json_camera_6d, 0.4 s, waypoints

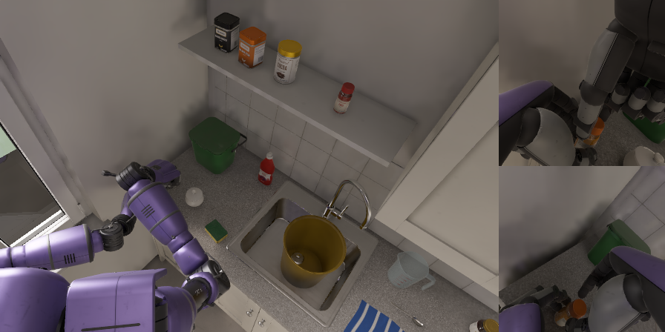R -408 109 1502, -7 62 78, 40 -70 59, 30, tips 26 43 218, 27 121 219, 12 77 122, -17 70 109, -39 70 98. L -416 152 1547, 63 -1 78, 58 67 -47, 34, tips 27 -51 217, 42 -112 219, 11 -112 219, -18 -75 98, -39 -73 89. Camera 2292, 8 -62 -78
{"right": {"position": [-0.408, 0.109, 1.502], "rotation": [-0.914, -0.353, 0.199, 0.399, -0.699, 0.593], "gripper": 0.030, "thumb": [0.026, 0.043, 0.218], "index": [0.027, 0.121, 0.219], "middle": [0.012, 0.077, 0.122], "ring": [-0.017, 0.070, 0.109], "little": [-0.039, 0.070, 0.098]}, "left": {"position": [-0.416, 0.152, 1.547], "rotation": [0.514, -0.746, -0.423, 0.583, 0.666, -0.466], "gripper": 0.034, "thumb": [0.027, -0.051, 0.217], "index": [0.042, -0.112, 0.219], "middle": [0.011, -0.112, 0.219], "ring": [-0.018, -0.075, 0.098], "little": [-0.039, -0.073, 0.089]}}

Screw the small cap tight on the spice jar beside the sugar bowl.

{"right": {"position": [-0.407, 0.108, 1.503], "rotation": [-0.997, -0.052, -0.065, 0.000, -0.782, 0.623], "gripper": 0.030, "thumb": [0.026, 0.043, 0.218], "index": [0.027, 0.121, 0.220], "middle": [0.011, 0.077, 0.127], "ring": [-0.018, 0.071, 0.115], "little": [-0.037, 0.067, 0.103]}, "left": {"position": [-0.416, 0.152, 1.547], "rotation": [0.514, -0.746, -0.424, 0.583, 0.666, -0.466], "gripper": 0.020, "thumb": [0.030, -0.084, 0.207], "index": [0.038, -0.090, 0.212], "middle": [0.010, -0.099, 0.214], "ring": [-0.017, -0.075, 0.098], "little": [-0.038, -0.073, 0.089]}}
